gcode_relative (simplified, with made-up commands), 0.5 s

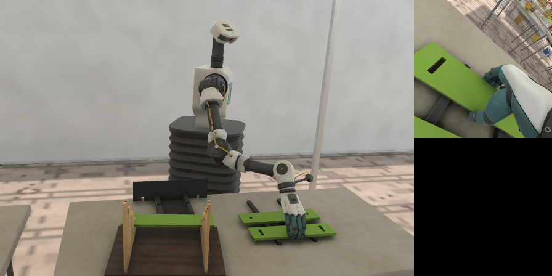R 455 -635 24, 0 0 -100, 46 -89 0, 70, tips 17 6 125, 21 91 126, 4 91 125, -12 90 122, -28 88 109. Base. Camera 403 -1986 746, -21 94 -28, 97 23 5

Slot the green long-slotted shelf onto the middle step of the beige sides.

G91 G1 X-0.1 Y3.4 Z25.6 A0.2 B0.1 C0.8 S54.5
M100 (thumb) -1.4 -0.4 0.1
